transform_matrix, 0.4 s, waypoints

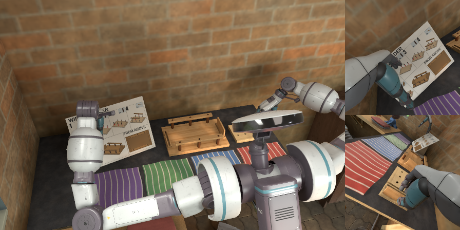R 651 -317 78, 0 3 -100, -3 100 3, 22, tips 21 36 153, 30 79 154, 6 79 155. L 593 613 247, 0 0 -100, -100 0 0, 119, tips 21 14 152, 30 -130 154, 6 -130 154. Base. Camera -582 509 1261, 76 -17 -63, -22 -97 -1
right matrix: -1.000 -0.028 -0.002 0.651 -0.028 0.999 0.031 -0.317 0.001 0.031 -1.000 0.078; gripper: 0.022; thumb: 0.021 0.036 0.153; index: 0.030 0.079 0.154; middle: 0.006 0.079 0.155
left matrix: 0.000 -1.000 0.000 0.593 -1.000 0.000 0.000 0.613 0.000 0.000 -1.000 0.247; gripper: 0.119; thumb: 0.021 0.014 0.152; index: 0.030 -0.130 0.154; middle: 0.006 -0.130 0.154
base: 0.000 0.000 0.000

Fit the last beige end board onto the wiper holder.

right matrix: -1.000 -0.028 -0.002 0.651 -0.028 0.999 0.032 -0.316 0.001 0.032 -0.999 0.062; middle: 0.006 0.079 0.154
